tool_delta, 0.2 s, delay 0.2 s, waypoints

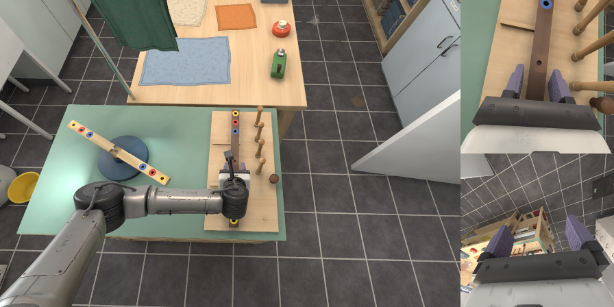R 603 260 -202, 12 99 7, -24 10 -97, 94. L 15 696 253, 2 64 77, 100 0 -2, 46. Base. Head 2 66. Camera 739, 0 91 41, 100 0 0

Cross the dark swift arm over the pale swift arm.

L500500499500500499457 B500500500 E496498
